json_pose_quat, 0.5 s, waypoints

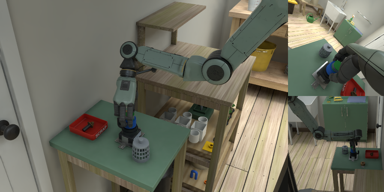R 581 0 102, 0 0 -100, -2 100 0, 45, tips 19 22 149, 31 87 150, 8 87 150, -13 49 79. Camera 328 860 772, 19 -82 -53, -97 -23 1
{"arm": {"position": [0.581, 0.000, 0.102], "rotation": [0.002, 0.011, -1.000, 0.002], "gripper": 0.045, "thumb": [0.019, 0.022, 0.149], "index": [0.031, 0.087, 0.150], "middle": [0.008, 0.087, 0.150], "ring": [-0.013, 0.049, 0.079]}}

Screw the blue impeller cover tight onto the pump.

{"arm": {"rotation": [0.003, -0.329, -0.944, 0.001], "gripper": 0.028, "thumb": [0.021, 0.051, 0.142], "index": [0.029, 0.073, 0.147], "middle": [0.008, 0.074, 0.145], "ring": [-0.013, 0.049, 0.072]}}
